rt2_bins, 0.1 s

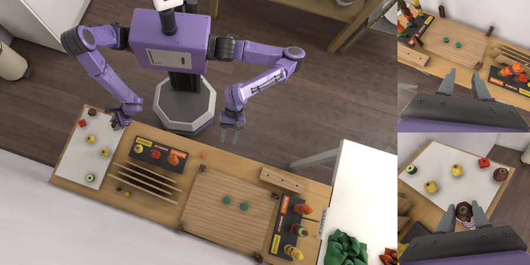R 426 -253 70, 33 -58 -74, -87 -49 0, 39. L 473 301 249, 67 0 -74, 0 -100 0, 39. Base. Camera 701 207 1303, -23 -3 -97, -12 99 0

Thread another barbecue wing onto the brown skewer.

0 129 128 129 128 128 128 160 128 128 128 128 128 128 150 128 128 128
